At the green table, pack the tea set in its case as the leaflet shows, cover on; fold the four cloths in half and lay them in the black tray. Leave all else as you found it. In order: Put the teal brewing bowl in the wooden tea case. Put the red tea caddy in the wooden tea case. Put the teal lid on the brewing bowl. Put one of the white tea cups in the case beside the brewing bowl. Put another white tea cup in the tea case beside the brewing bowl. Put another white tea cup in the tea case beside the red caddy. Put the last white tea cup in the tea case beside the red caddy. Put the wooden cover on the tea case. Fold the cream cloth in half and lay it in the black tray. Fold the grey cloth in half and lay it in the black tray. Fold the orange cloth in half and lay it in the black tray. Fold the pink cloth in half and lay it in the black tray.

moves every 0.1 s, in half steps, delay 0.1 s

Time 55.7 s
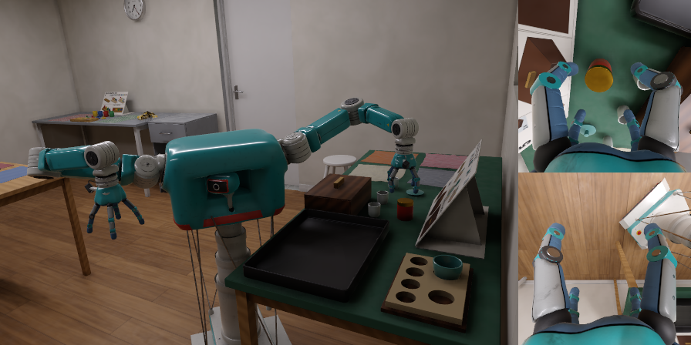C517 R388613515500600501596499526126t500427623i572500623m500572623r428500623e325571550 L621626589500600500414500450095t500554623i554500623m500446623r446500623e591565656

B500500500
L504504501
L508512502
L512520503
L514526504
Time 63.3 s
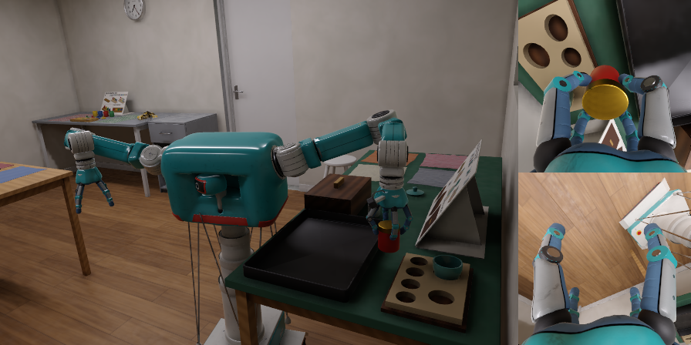C517 R349613568501600500595499468126t500427623i572500623m500572623r428500623e317570632 L580622494500600500400500506050t500534623i533500623m500471623r470500623e597565566

Li475499490m498524490r524499490
Li475499490m498524490r524499490
Li474499490m498524490r524499490
L501496498i474499490m498524490r524499490 B500500500
L507498481500498500500i475499490m498524490r524499490
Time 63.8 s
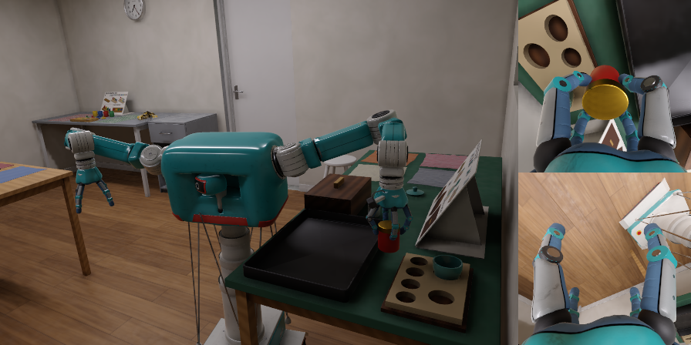C517 R349613568501600500595499468126t500427623i572500623m500572623r428500623e317570632 L580621493500600500400500506050t500534623i533500623m500471623r470500623e596565565

L513500456500494500500i475499490m498524490r524499490
L527500437500490500500i474499490m498524490r524499490
L535500420500486500500i474499490m498524490r524499490
L543506412500484500500i474498490m498524490r524499490
L551512416498484499500i475498490m498524490r524498490
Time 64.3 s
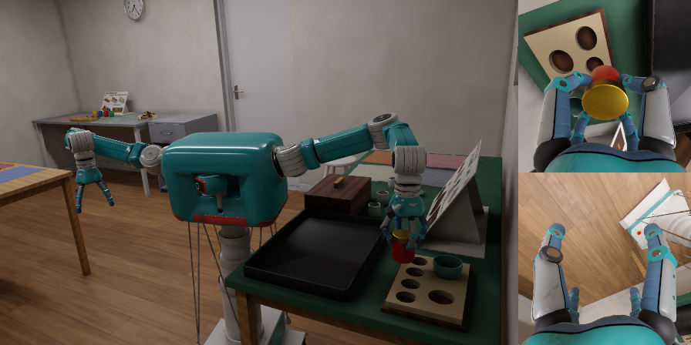C517 R349613568501600500595499468126t500427623i572500623m500572623r428500623e317570633 L588623475499600500400499495050t500534623i533500623m500471623r470500623e593566548

L556526428499484498500i475498490m498524490r524498490
L555542438501484498500i474498490m498524490r524498490
L545544454498488499500i474498490m498524490r524498490
L534534474498492499500i474498490m498524490r524498490
L519516490i475498490m498524490r524498490
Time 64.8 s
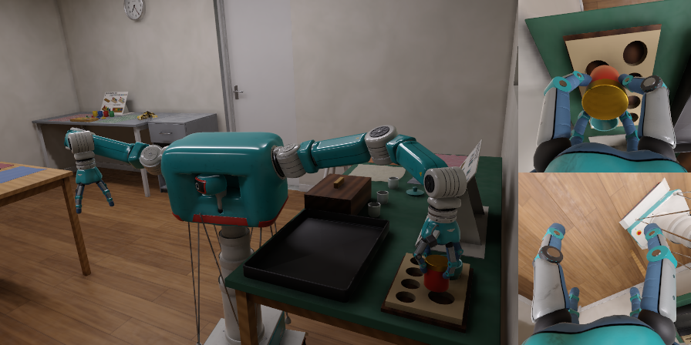C517 R349613568501600501595499468126t500427623i572500623m500572623r428500623e317570633 L599632461499600500401499484050t500534623i533500623m500471623r470500623e587571534

L507504498i475498490m498524490r524498490
Li474498490m498524490r524498490
Li474498490m498524490r524498490
Li474498490m498524490r524498490
L500500500i475498490m498524490r524498490
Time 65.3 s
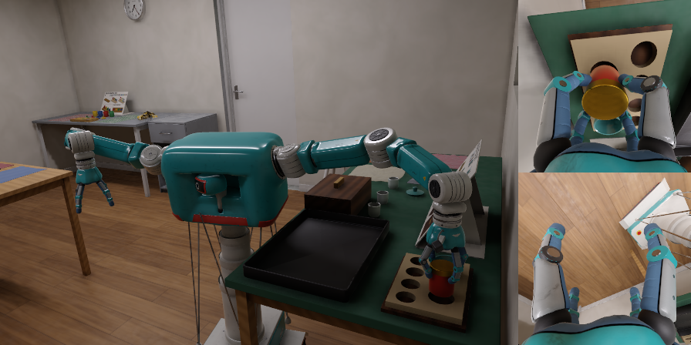C517 R349613569501600501595499468126t500427623i572500623m500572623r428500623e317570633 L601634460500600500402500483050t500534623i533500623m500471623r470500623e586573531

L501504498i475498490m498524490r524498490
L501510498i474498490m498524490r524498490
L500512500i474498490m498524490r524498490
L499514502i474498490m498524490r524498490
L499514502i475498490m498524490r524498490
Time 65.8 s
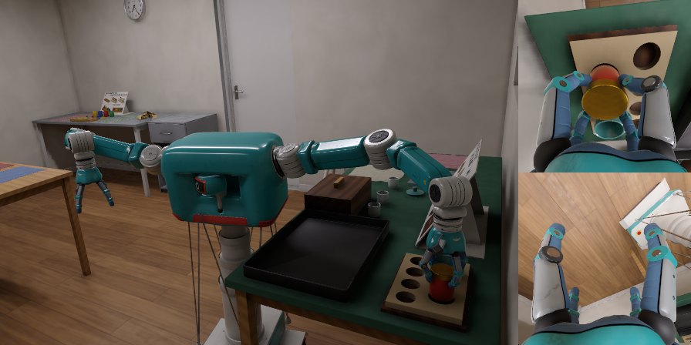C517 R349613569501600500595499468126t500427623i572500623m500572623r428500623e317570633 L601638460500600500402500483050t500534623i533500623m500471623r470500623e586574530

L500512500i475498490m498524490r524498490
L500508500i474498490m498524490r524498490
Li474498490m498524490r524498490
Li474498490m498524490r524498490
Li474498490m498524490r524498490
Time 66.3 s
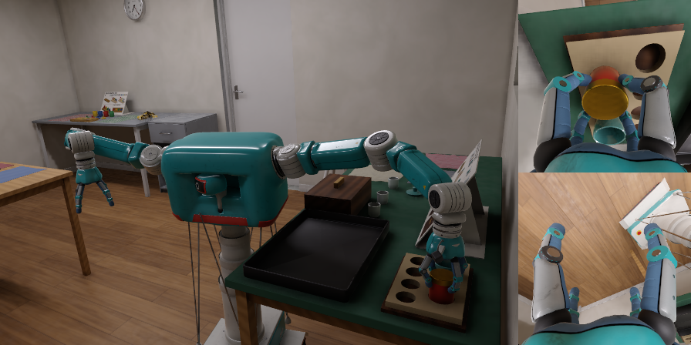C517 R349613569501600500595499468126t500427623i572500623m500572623r428500623e317570633 L601640460500600500401500483050t500534623i533500623m500471623r470500623e586575530

Li474498490m498524490r524498490
Li474498490m497524490r524498490
L499502502i474498490m497524490r524498490
L499506502i474498490m497524490r524498489
L502508501i474498490m497524490r524498489
L502510501i474498490m497524490r524498490
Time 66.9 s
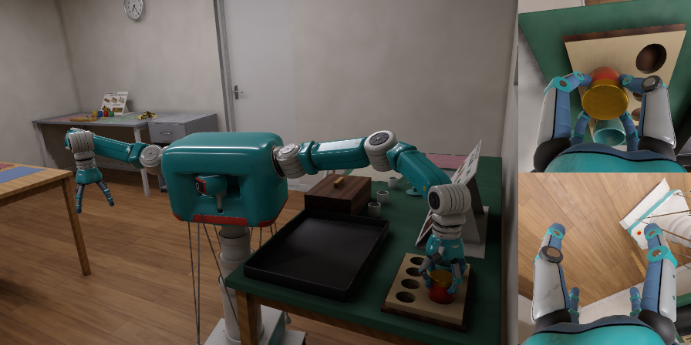C517 R349613569501600501595499468126t500427623i572500623m500572623r428500623e317570633 L601641460500600500402500483050t500534623i533500623m500471623r470500622e586575530

Li474498490m497524490r524498490
Li475498490m497524490r524498490
Li474498490m497524490r524498490
Li474498490m497524490r524498490
Lt500486496i479498493m498519493r520498493
Lt500495499i492499498m499508498r508499498
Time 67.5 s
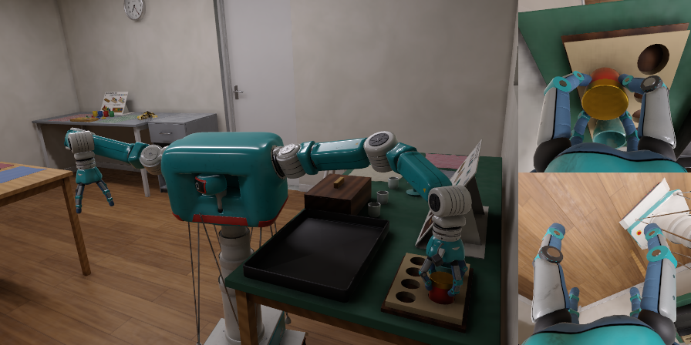C517 R349613569501600500595499468126t500427623i572500623m500572623r428500623e317570633 L601642460500600500402499483050t500534623i533500623m500471623r470500622e586575530

Lt500501500i501500500m500499500r499500500
Lt500502500i502500500m500498500r498500500
Lt500503500i503500500m500497500r497500500
Lt500504500i503500500m500497500r497500500
Lt500509500i509500500m500488500r489500500
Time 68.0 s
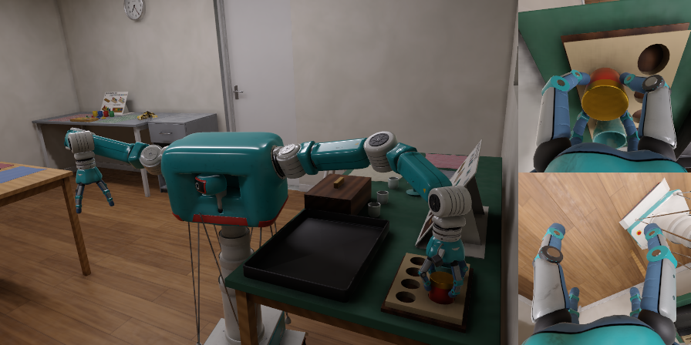C517 R349613569501600501595499468126t500427623i572500623m500572623r428500623e317570633 L601643460500600500402500483056t500537623i536500623m500468623r467500623e586575530

Lt500506500
Lt500504500
L500498500
hold
hold
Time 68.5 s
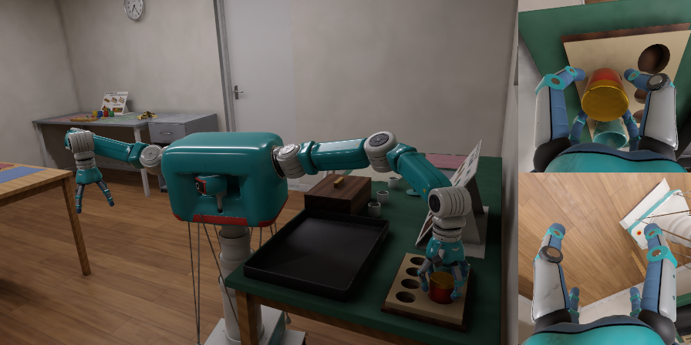C517 R349613569501600500595499468126t500427623i572500623m500572623r428500623e317570633 L601643460500600500401500483074t500544623i544500623m500457623r457500623e586575530

L499476502
L499452504
L495432511500502500500
L488424522500506500500
L476434545500508500500
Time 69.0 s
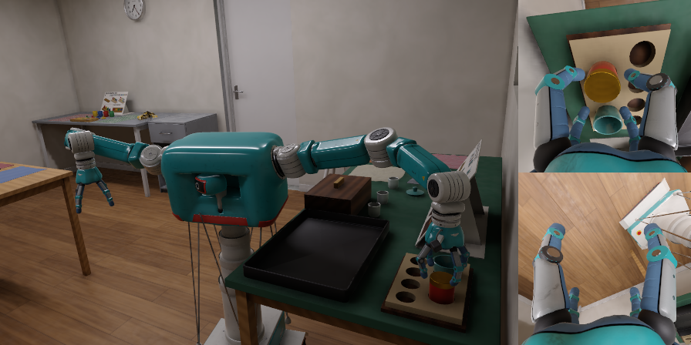C517 R349613569501600501595499468126t500427623i572500623m500572623r428500623e317570633 L600632461500600500401500484074t500544623i544500623m500456623r456500623e586573532

L468454568500510500500
L465468580500510500500
L464476584502510501500
L464482584502512501500e523492580
L463486586499512502500
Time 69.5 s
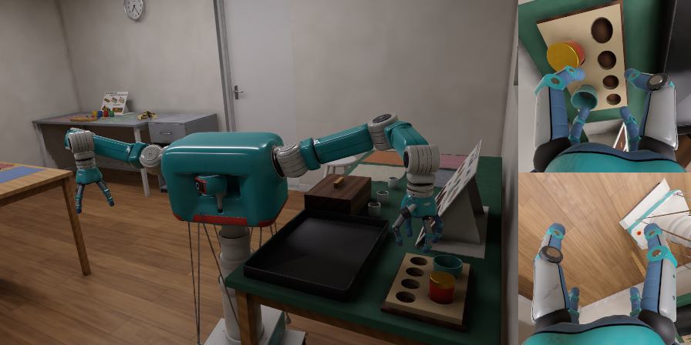C517 R349613569501600501595499468126t500427623i572500623m500572623r428500623e317570633 L591621480501600500400501493074t500544623i544500623m500456623r456500623e594565551

L465488586499512502500
L470490585502512501500
L474494568502510501500
L482496547502508501500
L492498525
